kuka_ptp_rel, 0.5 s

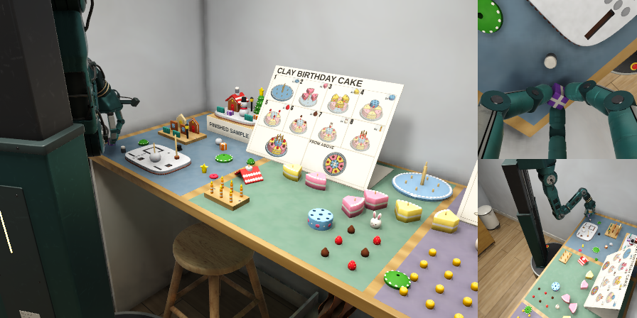R joints -30 4 122 -28 -95 -143, 399 126 54, 0 0 -100, -96 29 0, 17, tips 0 -15 152, 16 9 152, -15 9 152. Torso joints 644. Base. Camera -646 -533 498, 89 20 -41, 22 -98 0

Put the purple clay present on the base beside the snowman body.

PTP_REL {A1 16.32, A2 -10.40, A3 11.88, A4 2.71, A5 0.56, A6 -4.96}
GRIP(2.7)
